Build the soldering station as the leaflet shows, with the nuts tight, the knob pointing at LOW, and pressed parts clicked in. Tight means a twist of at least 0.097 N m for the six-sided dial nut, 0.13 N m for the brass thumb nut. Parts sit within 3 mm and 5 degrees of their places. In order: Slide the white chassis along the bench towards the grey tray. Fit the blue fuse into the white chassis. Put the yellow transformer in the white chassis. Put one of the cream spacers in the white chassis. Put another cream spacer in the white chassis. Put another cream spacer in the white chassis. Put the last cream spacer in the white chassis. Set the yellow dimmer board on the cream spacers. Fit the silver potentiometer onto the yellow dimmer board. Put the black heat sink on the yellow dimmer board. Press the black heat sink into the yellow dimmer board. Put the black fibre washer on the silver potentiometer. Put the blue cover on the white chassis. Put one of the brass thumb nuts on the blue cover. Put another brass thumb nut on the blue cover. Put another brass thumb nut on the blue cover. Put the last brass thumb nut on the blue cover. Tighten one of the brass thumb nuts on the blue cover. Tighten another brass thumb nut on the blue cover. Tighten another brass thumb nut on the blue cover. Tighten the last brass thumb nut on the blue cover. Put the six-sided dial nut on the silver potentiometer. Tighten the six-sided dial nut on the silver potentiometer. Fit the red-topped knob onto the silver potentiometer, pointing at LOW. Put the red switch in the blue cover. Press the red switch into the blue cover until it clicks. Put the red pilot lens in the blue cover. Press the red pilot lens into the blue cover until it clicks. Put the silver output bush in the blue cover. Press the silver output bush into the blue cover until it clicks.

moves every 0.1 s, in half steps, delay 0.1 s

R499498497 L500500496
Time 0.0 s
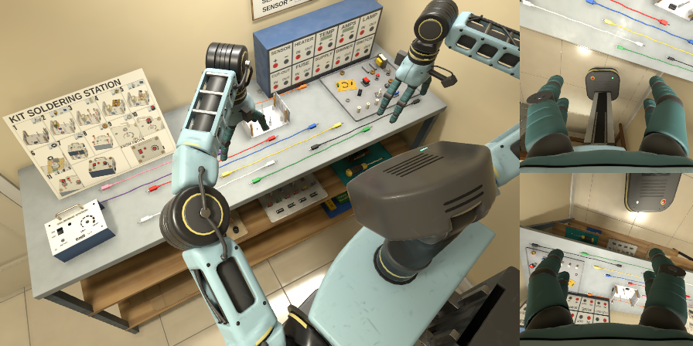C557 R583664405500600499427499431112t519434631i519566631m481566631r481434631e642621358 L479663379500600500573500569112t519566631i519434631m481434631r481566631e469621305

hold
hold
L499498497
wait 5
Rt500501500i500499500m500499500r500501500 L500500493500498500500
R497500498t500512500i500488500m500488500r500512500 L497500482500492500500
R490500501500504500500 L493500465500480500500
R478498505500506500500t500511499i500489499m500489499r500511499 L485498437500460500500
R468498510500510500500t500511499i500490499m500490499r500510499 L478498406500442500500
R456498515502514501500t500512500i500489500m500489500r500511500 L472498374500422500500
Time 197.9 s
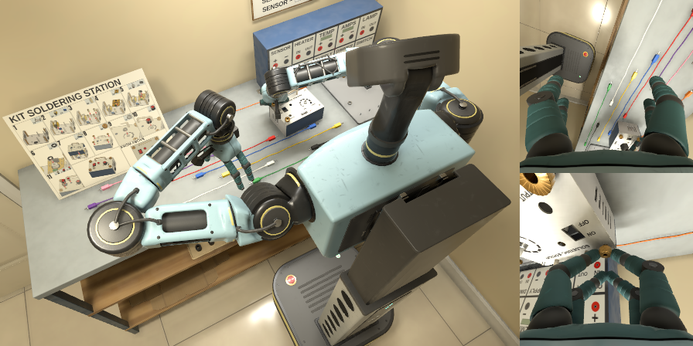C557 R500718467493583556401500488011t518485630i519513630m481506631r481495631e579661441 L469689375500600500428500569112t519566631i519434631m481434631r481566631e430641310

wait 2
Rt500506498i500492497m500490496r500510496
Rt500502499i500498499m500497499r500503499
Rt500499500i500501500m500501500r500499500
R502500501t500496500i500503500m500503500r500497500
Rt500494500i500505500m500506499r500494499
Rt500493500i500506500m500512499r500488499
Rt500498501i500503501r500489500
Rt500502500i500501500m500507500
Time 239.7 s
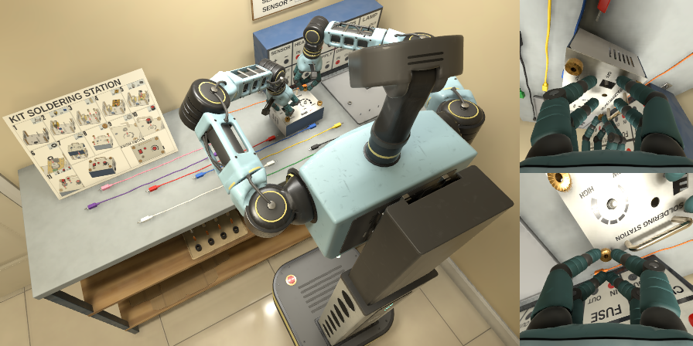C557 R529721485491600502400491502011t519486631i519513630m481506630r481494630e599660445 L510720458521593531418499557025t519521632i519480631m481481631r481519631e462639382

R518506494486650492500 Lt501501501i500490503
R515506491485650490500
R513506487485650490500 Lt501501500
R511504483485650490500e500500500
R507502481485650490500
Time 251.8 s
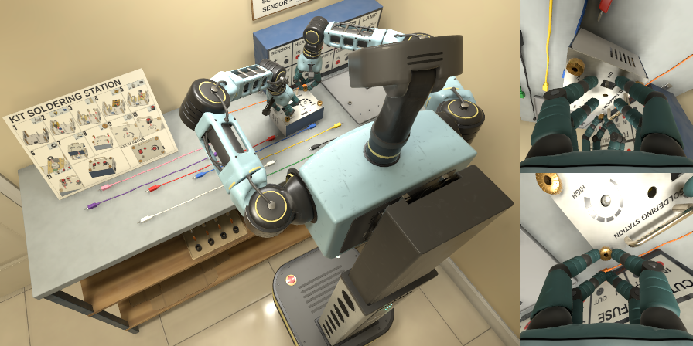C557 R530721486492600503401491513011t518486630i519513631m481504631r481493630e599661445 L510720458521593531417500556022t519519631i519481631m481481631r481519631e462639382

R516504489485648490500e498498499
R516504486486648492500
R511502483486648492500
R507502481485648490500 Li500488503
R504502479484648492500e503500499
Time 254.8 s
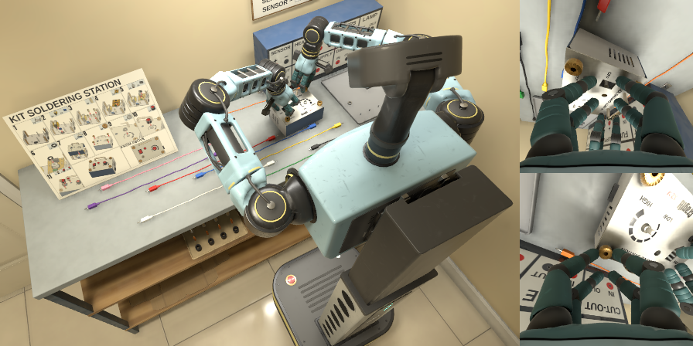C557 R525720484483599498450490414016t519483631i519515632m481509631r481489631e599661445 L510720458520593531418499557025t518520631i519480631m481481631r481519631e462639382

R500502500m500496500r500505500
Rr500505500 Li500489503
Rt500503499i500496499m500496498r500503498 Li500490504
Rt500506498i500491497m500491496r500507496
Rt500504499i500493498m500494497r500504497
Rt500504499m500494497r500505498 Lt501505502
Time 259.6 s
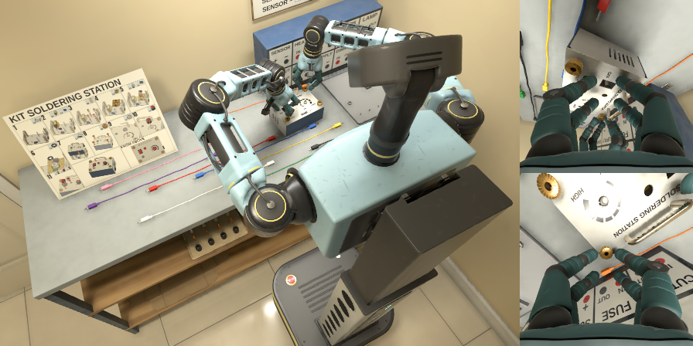C557 R529720486490599503400490498021t519481631i519519631m481518631r481481631e600660445 L510720458521593530418500557025t519520631i519480631m481481631r481519631e462639382

R480510490514358508500t500504500i500494500r500505500e497510501 Li500496502
R485510490512378507500t500506500i500494500m500495500r500505500e501510498
R489508491510404506500t500501500i500499500m500495500r500505500e500506500
R492506495507440504500m500495500r500505500 Li500497502
R497506498503474502500i500499499m500495500r500505500 Lt501498500
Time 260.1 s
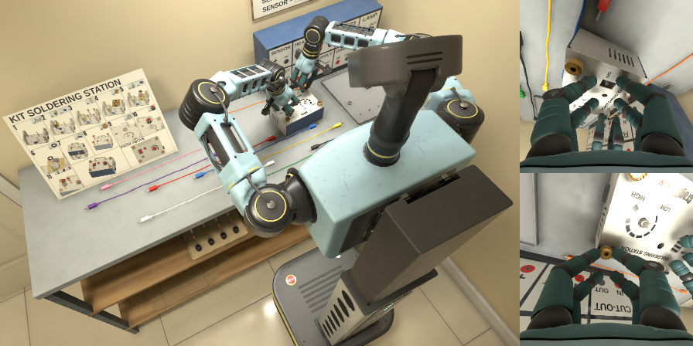C557 R526720484484599500440490420014t519485632i519515632m481512631r481489631e600661445 L510720458521593530418500557025t519520631i519480631m481481631r481519631e462639382

R498504503498512499500t500501499m500495500r500505500
R503504507495546497500m500495500r500505500
R508504510492586495500t500505498i500493497m500497498r500503498
R513504513488616493500t500508498i500488496m500493496r500508496
R517504511486634492500t500511496i500484494m500489493r500512493e497494501
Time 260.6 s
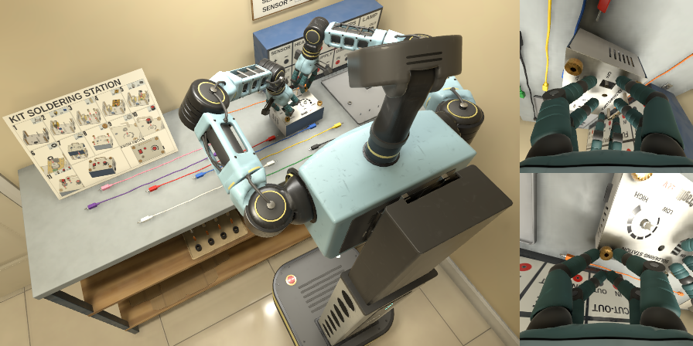C557 R526721485484599500433489426014t519485631i519516631m481507631r481493631e600662445 L510720458521593530418500557025t519520631i519480631m481481631r481519631e462639382

R519504507486642492500m500489494r500511494e497492501 Lt501497500i500498502
R521504504486646492500t500509497e500494500
R521504501486648492500e498498499
R519504496486648492500e498498499
R519504493486648492500e498498499
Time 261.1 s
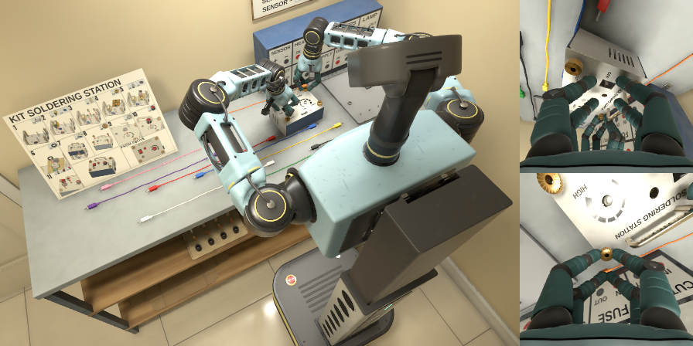C557 R530722486492600503401491512011t518487631i519514631m481506630r481495630e600661445 L510720458521593530418500557025t519520631i519480631m481481631r481519631e462639382

R517504487486648492500e497500501 Li500499502
R514502485485648490500e496500500
R509502482484648492500e498500499 Lt501497500
R505500480484648492500
R501500479485648490500
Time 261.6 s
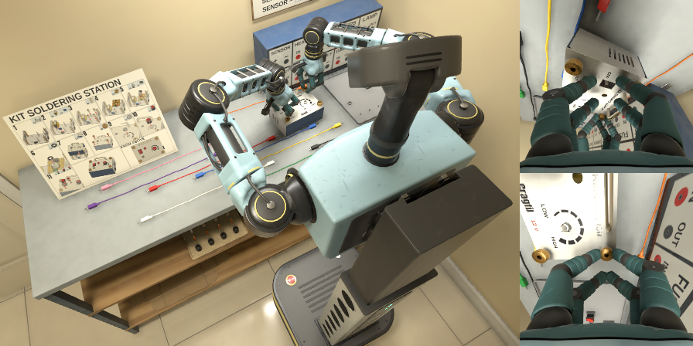C557 R534722483498600498458502591011t518486631i519514631m481506630r481495630e599660445 L510720458521593530418500557025t519520631i519480631m481481631r481519631e462639382

R499500478485644490500t500506498i500490497m500493497r500507497 Li500500502
R496500483488624493500t500502499i500497499m500498499r500502499
R496500488492592495500t500499500i500502500m500501500r500499500
R499500494497536498500t500497500i500504500m500503500r500497500
R501500503502480501500t500495500i500506500m500506500r500494500 Lt501496500i500500502
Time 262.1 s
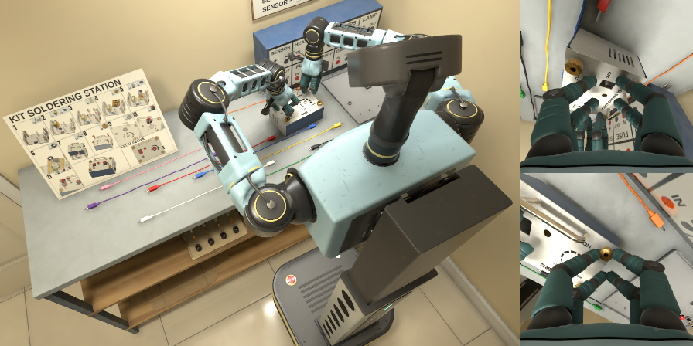C557 R533722479498599490546510588014t518485632i519515631m481507630r481493630e600662445 L510720458521593530418500557024t519520631i519480631m481481631r481519631e462639382

R503500511507426504500t500495499i500506500m500510500r500490500e500492500
R503502518510388506500t500498500i500501500m500509501r500491501e497488501
R501502522513366506500r500493501 Li500501502
R498502522515358507500t500501500 Lt501497500
R493502522515354507500m500502500r500498500
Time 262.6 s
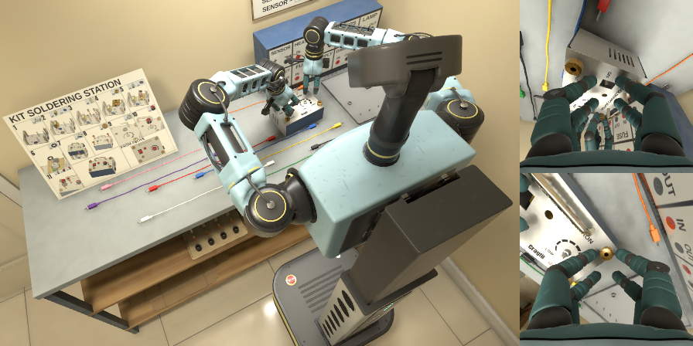C557 R534722481499600494503506600023t518480631i519520631m481517631r481483631e599661445 L510720458521593530418500557023t519519631i519480631m481481631r481519631e462639382

R490502520514352508500
R485502517514352508500
R482498514514352508500e503494499 Li500500501
R478490512516352508500
R479482508516352508500
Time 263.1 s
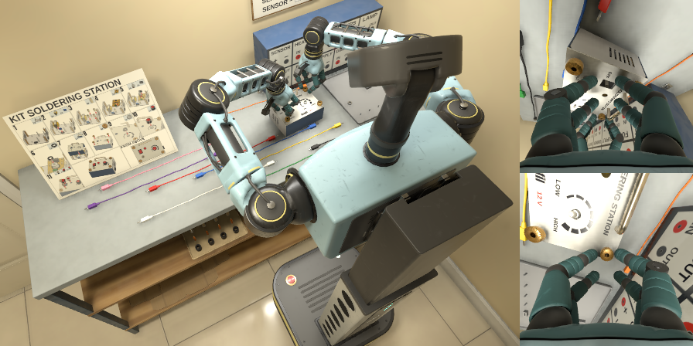C557 R532722485495600501417496556021t518481631i519519631m481519631r481482631e599661445 L510720458521593530418500557023t519519631i519480632m481481631r481519631e462639382

R479484503516352508500
R478492498514352508500t500505500i500495500m500495500r500505500 Lt501498500i500501501
R478504493514352508500e497506501
R480514490514358508500t500505500i500495500r500505500e497506501 Lt500499500
R485514490512378507500t500505500i500495500m500495500r500505500
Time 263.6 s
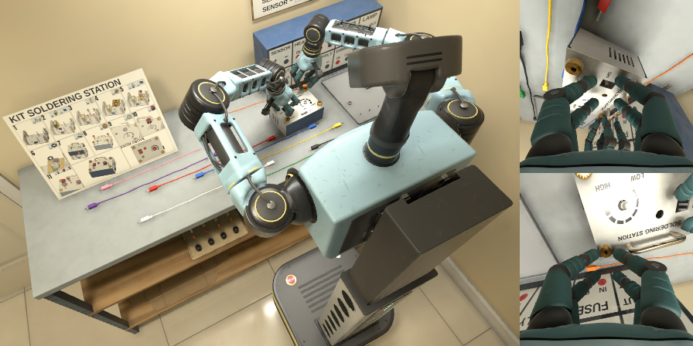C557 R528719485487599502409489459015t518484631i519516631m481516631r481485631e600661445 L510720458521593530418500557023t519519631i519480631m481481631r481519631e462639382

R488510493510404506500t501500500i500498500m500495500r500505500
R492508495507438504500i500499500r500505500 Li500501501
Rt500500499m500495500r500505500
Rm500495500r500505500
Ri500499499m500495500r500505500
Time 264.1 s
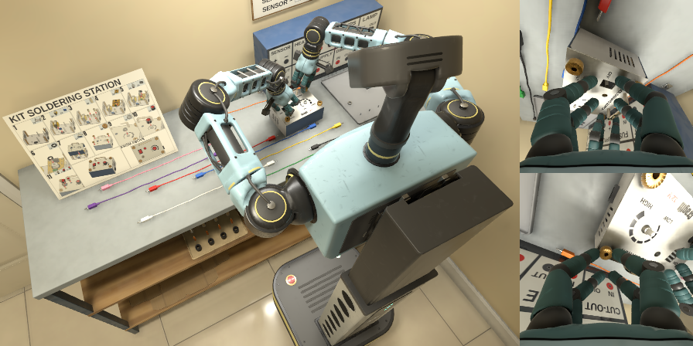C557 R526721484483598499451490413015t519484631i519515632m481510631r481491631e600662445 L510720458521593530417500556023t519519631i519480631m481481631r481519631e462639382

Rt500502499i500496498m500499499r500502499
Rt500505498i500491497m500495497r500506497 Lt500499500
Rt500508497i500486495m500490495r500510494
Rt500509497i500485494m500488494r500512494
R499502502498506499500 Lt501500500i500501501
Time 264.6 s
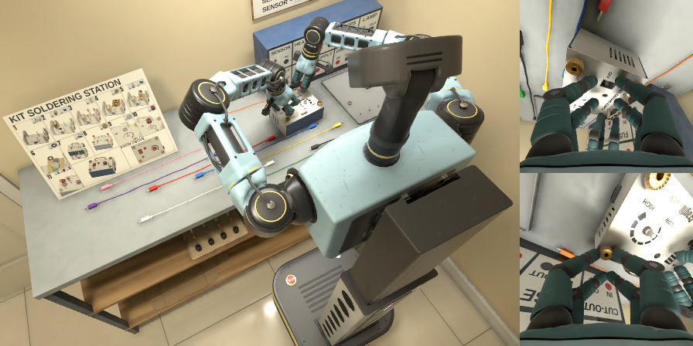C557 R526721484482598499452490413012t519485630i519514631m481507630r481495630e600662445 L510720458521593530417500556023t518519631i519481631m481481631r481519631e462639382

R500502504497526498500
R503504507493552496500
R507504511490588494500 Lt501500501
R511504512488616493500
R516504512486634492500e497492501
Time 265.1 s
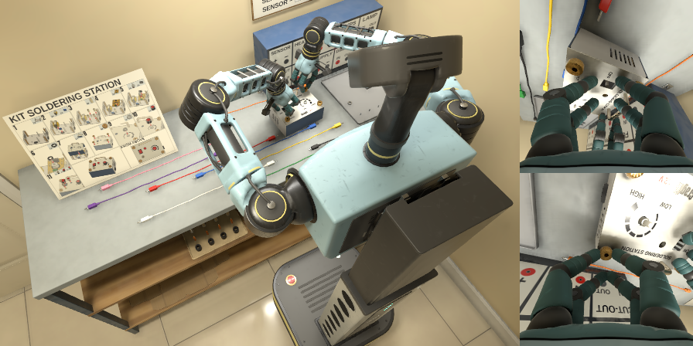C557 R526721485485599500427489432012t519486630i519514631m481506630r481495630e600662445 L510720458521593530418500557023t519519631i519481631m481481631r481519631e462639382

R518504509486644492500e500492500 Li500500501
R520504505486646492500e500492500
R521504501486648492500e500496500
R519504496486648492500e497498501
R520504491485648490500e501500498
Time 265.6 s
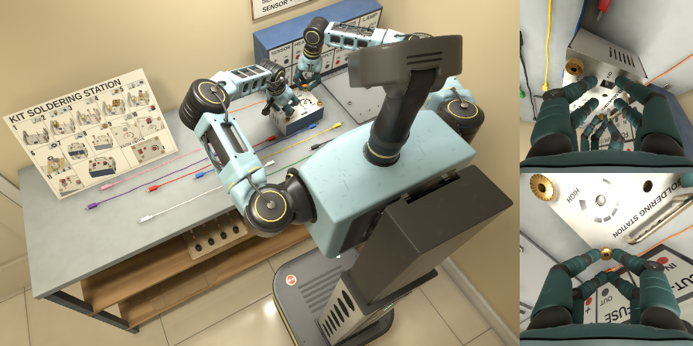C557 R530722486492600502403492523012t519486630i519514631m481506630r481495630e599661445 L510720458521593530418500557023t519519631i519480631m481481631r481519631e462639382

R516504486484648492500 Lt501501501
R514504485484648492500
R509502482485648490500e498498499 Li500501502
R505502480485648490500
R501500479485648490500 Lt501502502
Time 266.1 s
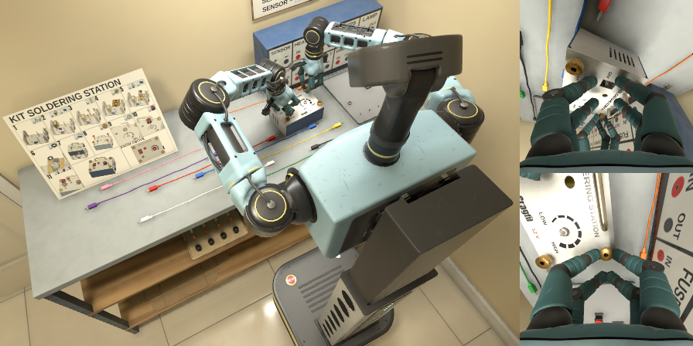C557 R534722483498600497468503595012t519486631i519514631m481506630r481495630e599661445 L510720458521593530418500557023t519519631i519480631m481481631r481519631e462639382

R498500480486644492500t500506498i500490497m500492497r500507497
R494500482488624493500t500502499i500497499m500498499r500502499
R494500487490592494500t500499500i500502500m500501500r500499500
R496500495495536497500t500497500i500504500m500503500r500497500e501494498
R501500503502480501500t500495500i500505500m500506500r500494500
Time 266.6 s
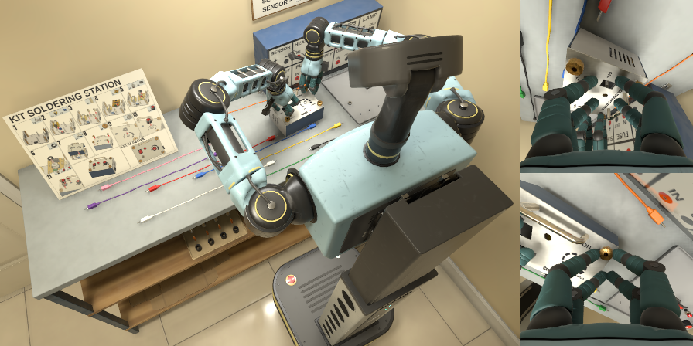C557 R533722479497599490550510586015t519484631i519516631m481508631r481493631e600662445 L510720458521593530418500557022t519519631i519481631m481481631r481519631e462639382

R503502511507426504500t500495500i500505500m500509500r500489500 Li500500501
R503502518510388506500t500499500i500502500m500509500 Lt500503501
R501504522512366507500r500493500
R497502524515356507500i500499500e497496501
R492502521516354508500e499496502
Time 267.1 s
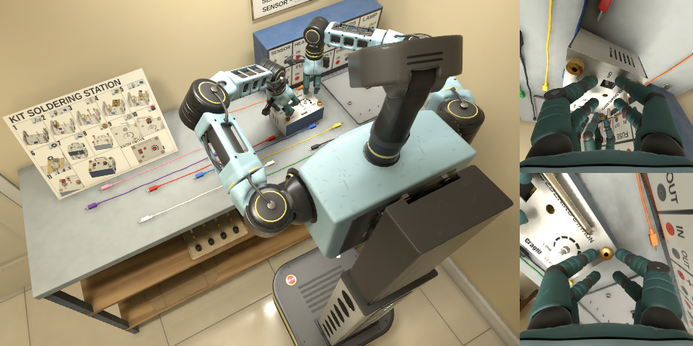C557 R534722482498600494494506600023t519481631i519520631m481518631r481483631e599661445 L510720458521593530417500556022t518519631i519481631m481481631r481519631e462639382

R487500520516352508500e503494499
R487502518514352508500e503498499 Lt501503501
R483498516514352508500e503498499
R481490512515352507500e503498499 Li500499501
R476482509516352508500e503496499
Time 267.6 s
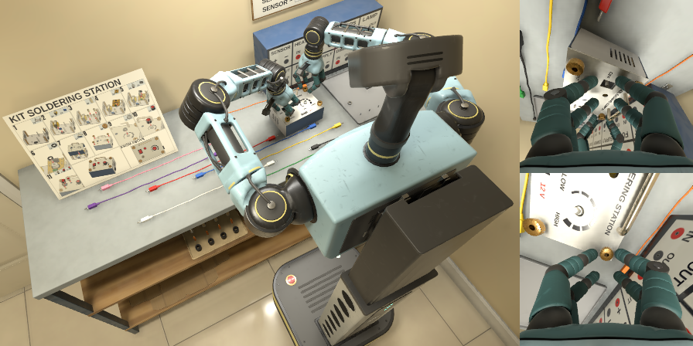C557 R532721485494600501412494548022t519481631i519519631m481519631r481482631e600660445 L510720458521593530417500556023t519519631i519481631m481481631r481519631e462639382

R476484504516352508500e499494502
R477492500514352508500t500505500i500495500m500496500r500504500
R478506493514352508500
R480514490514358508500t500505500i500495500r500504500
R485514490512378507500t500505500i500495500m500496500r500504500
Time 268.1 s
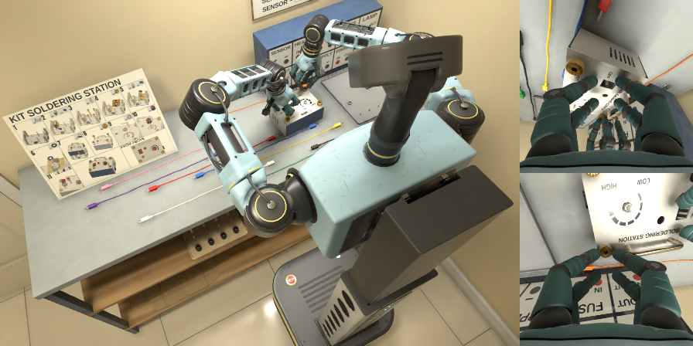C557 R527720485486599501414488450014t519485631i519515631m481516631r481485631e600660445 L510720458521593530418500557023t519519631i519481631m481481631r481519631e462639382

R488510493510404506500t500499500i500495500r500504500
R492508495507438504500i500500499m500496501r500504501
R495508497503474502500m500496501r500504501
R499508502499512497500i500500499m500496500r500505500 Li500498502
R503506507495548497500m500495500r500506500e503492499
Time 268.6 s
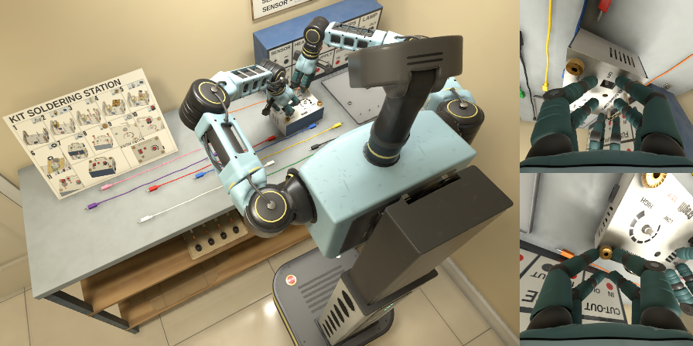C557 R525721484483598498450490414016t519484631i519516631m481511631r481490631e600662445 L510720458521593531418500557023t519519631i519481631m481481631r481519631e462639382

R508504510492588495500i500501500m500494500
R513504513488620493500i500499500m500499500r500501500
R516502512486638492500t500504498i500494498m500495497r500505497
R518504509486646492500t500508497i500489496m500491494r500510494 Lt501504501
R520504505486650492500t500509497i500487495m500488494r500512493e500496500
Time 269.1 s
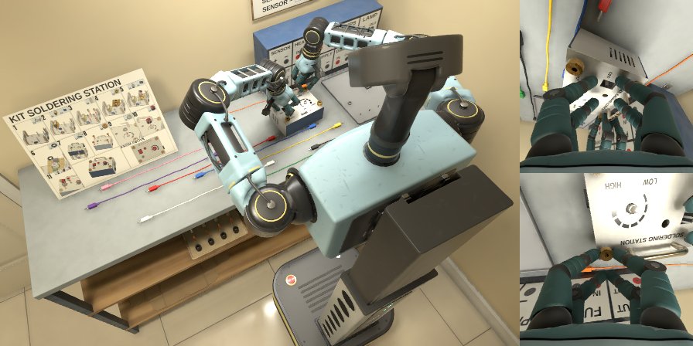C557 R528721486488599502407489465014t519485631i519515631m481507631r481494631e600662445 L510720458521593530418500557023t519519631i519481631m481481631r481519631e462639382

R521504501485652490500e497490501 Lt501504502
R519504496485652490500t500506498i500490496m500491496r500509496
R518502490485652490500t500506498i500488496m500490495r500510495
R516502486485652490500t500507498m500489495r500511495
R512502484485652490500
